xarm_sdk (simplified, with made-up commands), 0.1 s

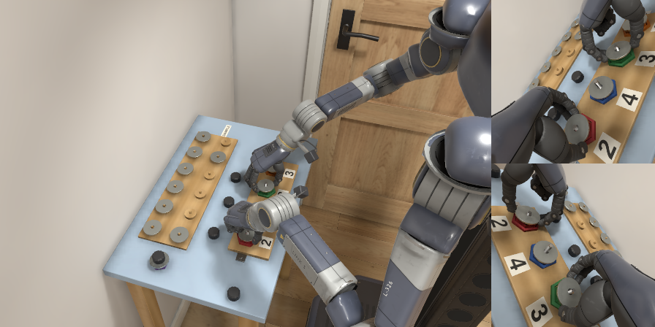R 444 -62 38, 0 0 -100, 85 53 0, 42, tips 15 18 124, 24 74 125, 6 74 125, -10 43 55, -22 42 51. L 444 107 37, 0 0 -100, -85 53 0, 42, tips 15 -18 124, 24 -75 125, 6 -75 125, -10 -43 56, -22 -42 51. Base. Camera 257 710 935, 21 -67 -72, -95 -30 0
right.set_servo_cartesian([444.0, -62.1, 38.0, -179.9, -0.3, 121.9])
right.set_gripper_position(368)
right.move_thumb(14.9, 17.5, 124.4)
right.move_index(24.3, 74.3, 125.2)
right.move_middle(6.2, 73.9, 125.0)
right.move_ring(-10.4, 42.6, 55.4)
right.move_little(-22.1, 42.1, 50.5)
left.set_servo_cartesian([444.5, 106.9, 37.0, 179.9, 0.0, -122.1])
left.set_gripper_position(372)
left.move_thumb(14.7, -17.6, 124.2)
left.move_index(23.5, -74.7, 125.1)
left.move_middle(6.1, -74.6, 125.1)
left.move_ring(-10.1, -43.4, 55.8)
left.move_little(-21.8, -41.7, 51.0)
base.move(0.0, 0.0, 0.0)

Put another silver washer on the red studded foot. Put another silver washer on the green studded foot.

right.set_servo_cartesian([444.1, -62.2, 32.6, -180.0, -0.3, 121.9])
right.set_gripper_position(236)
right.move_thumb(15.9, 26.5, 123.3)
right.move_index(22.9, 68.9, 124.6)
right.move_middle(6.2, 70.4, 124.3)
right.move_ring(-10.6, 42.8, 55.3)
right.move_little(-21.6, 41.7, 50.7)
left.set_servo_cartesian([444.6, 106.8, 32.6, 180.0, 0.1, -122.1])
left.set_gripper_position(244)
left.move_thumb(15.9, -26.8, 122.7)
left.move_index(22.9, -69.9, 124.5)
left.move_middle(6.2, -70.6, 124.2)
left.move_ring(-10.4, -42.9, 55.8)
left.move_little(-21.4, -41.7, 51.0)
base.move(0.1, 0.0, 0.0)
